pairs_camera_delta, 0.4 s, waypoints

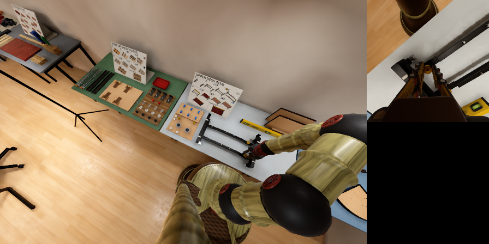R 486 257 947, 0 40 92, -48 -80 35, 23. Base. Camera 1054, 0 -40 -92

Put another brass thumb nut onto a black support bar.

position x=+0 y=+6 z=+17 rotation rx=+0.1 ry=+0.1 rz=+0.0 grip=-23 | base forward=+0 left=+0 turn_left=+0.0
